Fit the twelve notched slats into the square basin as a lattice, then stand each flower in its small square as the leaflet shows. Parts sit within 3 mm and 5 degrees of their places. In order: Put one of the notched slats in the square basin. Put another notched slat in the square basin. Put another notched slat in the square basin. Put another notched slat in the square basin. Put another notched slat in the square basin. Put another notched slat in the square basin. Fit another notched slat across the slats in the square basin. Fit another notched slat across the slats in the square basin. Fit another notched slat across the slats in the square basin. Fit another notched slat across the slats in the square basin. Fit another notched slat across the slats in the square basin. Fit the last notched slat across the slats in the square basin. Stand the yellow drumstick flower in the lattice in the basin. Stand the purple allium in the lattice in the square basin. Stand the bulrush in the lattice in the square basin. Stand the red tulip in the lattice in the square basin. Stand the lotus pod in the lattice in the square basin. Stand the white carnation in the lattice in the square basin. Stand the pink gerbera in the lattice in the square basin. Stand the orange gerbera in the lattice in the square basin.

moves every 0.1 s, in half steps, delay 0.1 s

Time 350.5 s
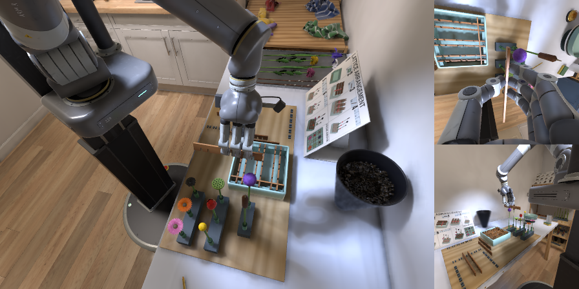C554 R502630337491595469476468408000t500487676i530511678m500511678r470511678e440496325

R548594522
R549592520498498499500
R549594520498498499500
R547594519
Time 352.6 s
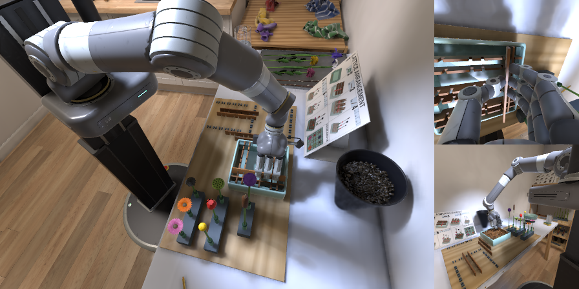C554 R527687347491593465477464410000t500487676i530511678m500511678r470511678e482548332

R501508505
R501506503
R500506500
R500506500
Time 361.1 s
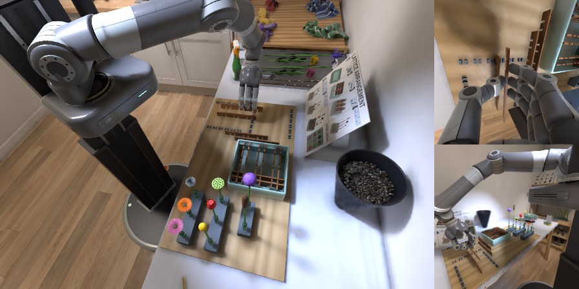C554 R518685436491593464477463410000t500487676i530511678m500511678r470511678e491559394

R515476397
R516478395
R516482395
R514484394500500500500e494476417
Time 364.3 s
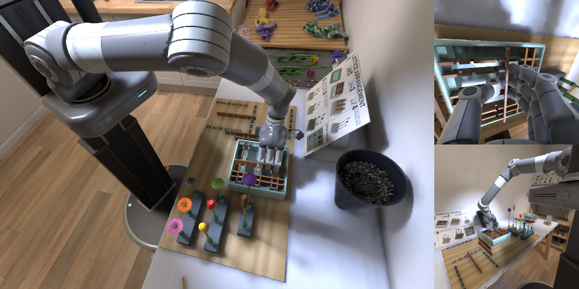C554 R530689359491593465476464410000t500487676i530511678m500511678r470511678e486552339

hold
hold
hold
hold
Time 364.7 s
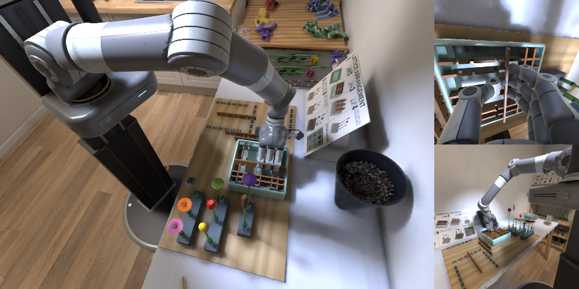C554 R530689359491593465476464410000t500487676i530511678m500511678r470511678e486552339

Rt500505498i500497499m500497499r500497499
Rt500501500i500499500m500499500r500499500
Rt500499500i500501500m500501500r500501500
Rt500497500i500503500m500503500r500503500
Rt500496500i500504500m500504500r500504500
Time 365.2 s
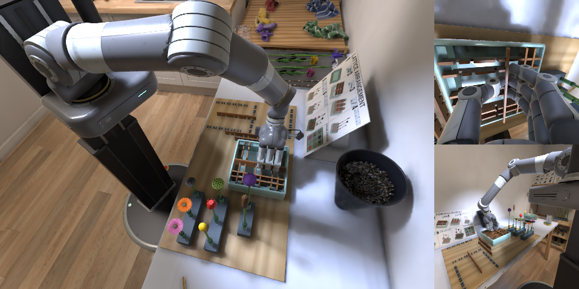C554 R530689359491593465476464410002t500486677i530512678m500512679r470512678e486552339

Rt500495500i500505500m500505500r500505500
Ri500503500r500506501
Rt500498499r500503500
Rr500501500
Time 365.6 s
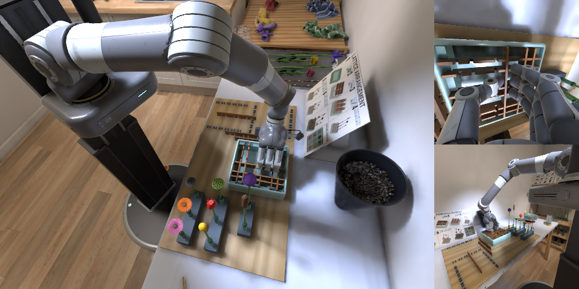C554 R530690359491593465476464410011t500481677i530516678m500517679r470517678e486552339

Rr500499500
R501498498m500500499
R499494495
R498488492
R498482492
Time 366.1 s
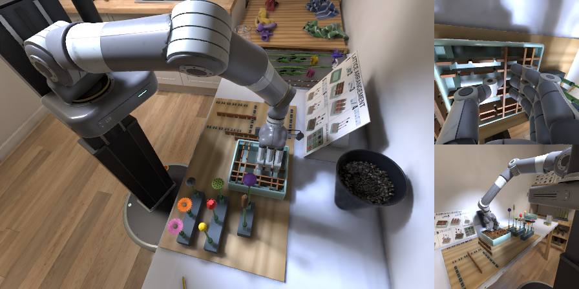C554 R530689358491593465476464410012t500481676i530516678m500517678r470517678e486551339

R497472498
R498458508
R494458529
R485478563503500499500
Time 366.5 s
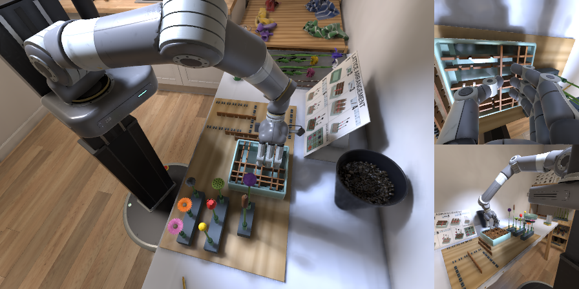C554 R530681358491593465476464410012t500481676i530516678m500517678r470517678e484546338

R479498590503500499500e515500541
R478504599503500499500e518508548
R478504599503500499500
R478504599504500500500
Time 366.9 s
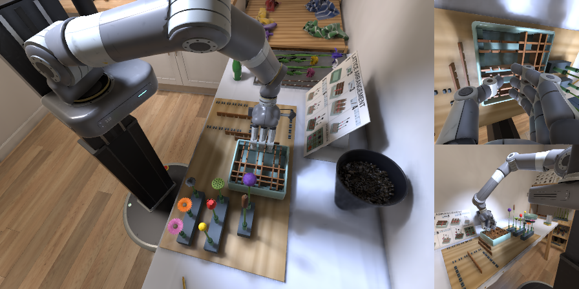C554 R525681381492594468476467409012t500481676i530517678m500517678r470517678e487544349

R478506599504500500500
R476506598503500499500
R476504598503500499500
R478504599505500499500e509514555
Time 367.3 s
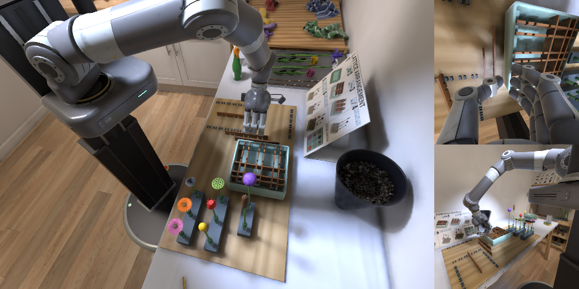C554 R520682400492595469476468408012t500481676i530517678m500517678r470517678e490546359

R478504599e508518554
R476504598504500500500
R476506598505500499500
R478510599505500499500
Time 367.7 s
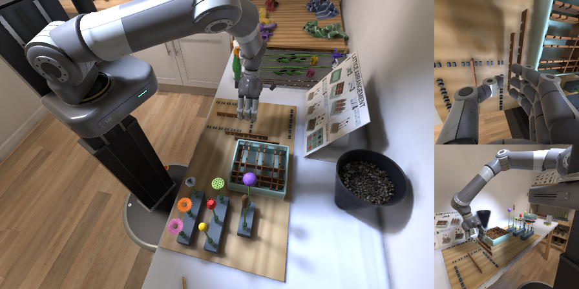C554 R515683422493596472476471407012t500481676i530517678m500517678r470517678e492549373

R482524585
R487544560503500499500
R491550534
R495540516
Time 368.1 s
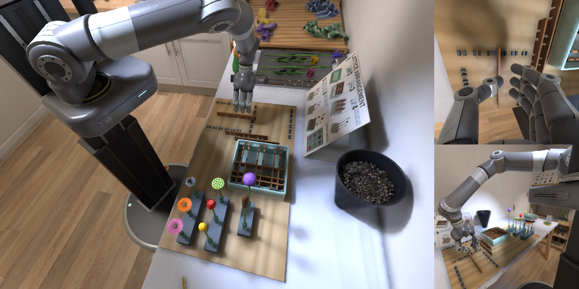C554 R512690439493596474475473407012t500481676i530517678m500517678r470517678e492556386

R498524503
R500512500
hold
hold
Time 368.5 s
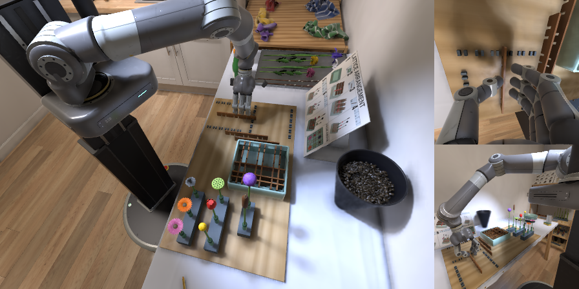C554 R511695440493596475475474407012t500481676i530517678m500517678r470517678e492561389

hold
R500510500
R500520500
R499524502
R501520503501500498500
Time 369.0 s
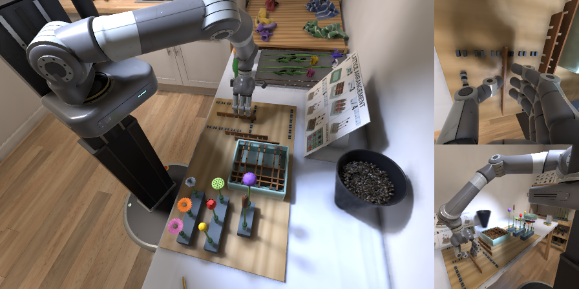C554 R511697440493596475475474407012t500481676i530517678m500517678r470517678e492563389

R499518502
R501514503
R499508502
R500502500
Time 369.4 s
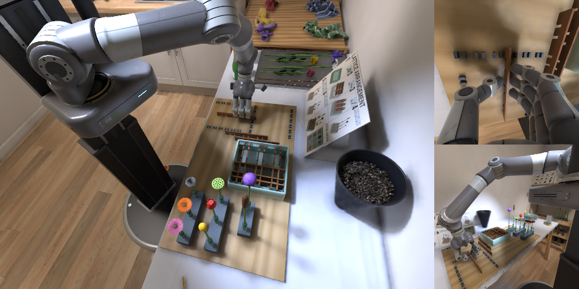C554 R511701441494597475475474407012t500481676i530517678m500517678r470517678e492566391

hold
hold
hold
Rt500503500i500495500m500496500r500496500
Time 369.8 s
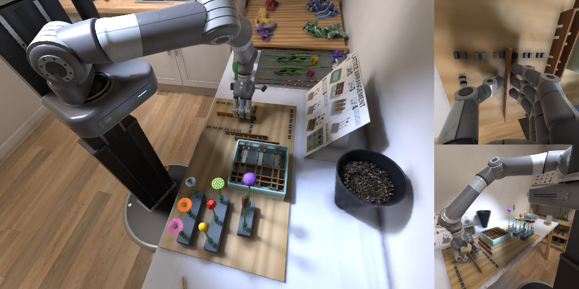C554 R511701441494597475475474407012t500481676i530517678m500517678r470517678e492566391

Rt500504500i500494500r500495500
Rm500496500r500495500
Rt500504500i500494499m500495500r500495499
Rt500504500i500495499r500495499
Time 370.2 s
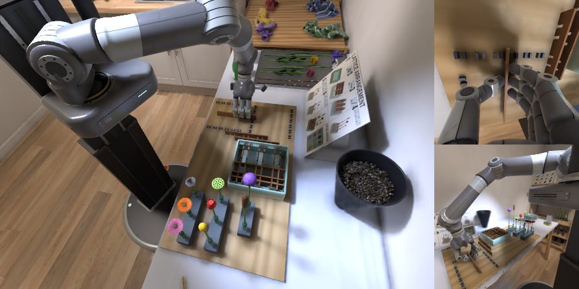C554 R511701441494597475475474407006t500484676i530512678m500514678r470513678e492566391

Rt500499500i500499500m500495500r500495500
R500498500t500501500i500499500m500499500r500500501
R500488500t500504498i500498499m500499499r500499499
R500474500t500509496i500496498m500498498r500498498
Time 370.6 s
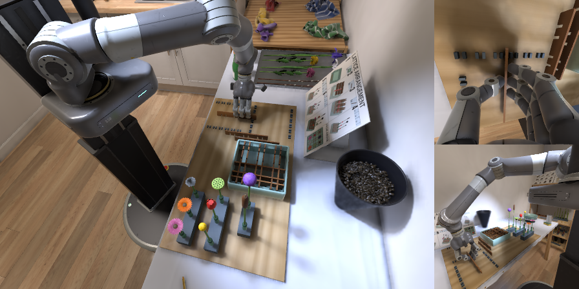C554 R511701441494597475475474407003t500484676i530510678m500510678r470510679e492566391

R501458503t500511495i500495497m500497498r500496497e501476487
R500450504t500510496i500495498m500496499r500495498e500470488
R500460504t500509497
R501472505m500496499
